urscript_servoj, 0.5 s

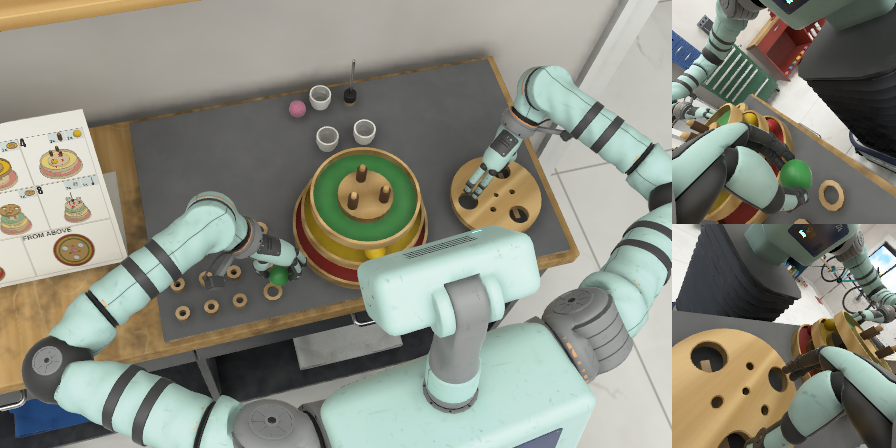R joints 54 79 -32 97 156 -110 -48, 467 -312 67, 0 0 -100, -39 92 0, 78, tips 13 -6 104, 18 85 106, 4 85 105. L joints 78 71 -56 122 135 -77 -23, 413 121 89, 0 0 -100, 29 96 0, 29, tips 13 -18 105, 20 -60 106, 5 -60 105. Torso joints 135. Base. Camera -42 256 1226, 40 -20 -89, -36 -93 5
servoj([0.9423, 1.3749, -0.5609, 1.6898, 2.7267, -1.9149, -0.8409]) # right
rq_move(7) # right
set_thumb([0.013, -0.006, 0.104]) # right
set_index([0.018, 0.085, 0.106]) # right
set_middle([0.004, 0.085, 0.105]) # right
servoj([1.3635, 1.2408, -0.9700, 2.1220, 2.3642, -1.3381, -0.4005]) # left
rq_move(162) # left
set_thumb([0.013, -0.018, 0.105]) # left
set_index([0.020, -0.060, 0.106]) # left
set_middle([0.005, -0.060, 0.105]) # left
set_torso([0.135])
set_base([0.000, 0.000, 0.0000])

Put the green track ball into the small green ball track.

servoj([0.9392, 1.3699, -0.5627, 1.6859, 2.7222, -1.9142, -0.8440]) # right
set_middle([0.003, 0.085, 0.105]) # right
servoj([1.6667, 1.0957, -1.0191, 2.0844, 2.3643, -1.3184, -0.0448]) # left
rq_move(208) # left
set_thumb([0.013, -0.026, 0.104]) # left
set_index([0.019, -0.055, 0.105]) # left
set_middle([0.005, -0.056, 0.104]) # left
set_torso([0.137])
set_base([0.000, 0.000, 0.0001])
